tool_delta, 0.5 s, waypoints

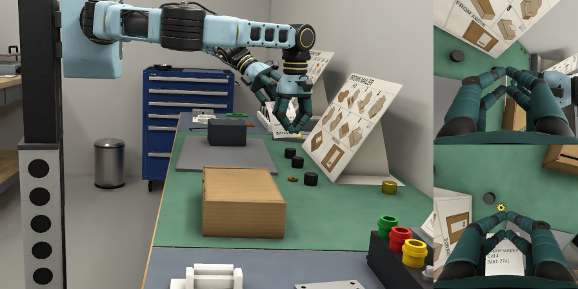R 200 210 1159, 3 100 0, -97 3 -24, 0, tips 19 -5 131, 19 8 130, -19 6 130, -19 -7 130. L 187 158 1275, 64 58 -51, 16 -74 -65, 0, tips 19 7 131, 19 -7 130, -19 -6 131, -19 7 130. Base. Camera 357, 1 22 98, 100 -4 0

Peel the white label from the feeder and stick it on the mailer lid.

R501500500500500500500t500502499i500496499m500497498r500503499 L499501501t500499499i500503499m500503498r500498499 B491483492
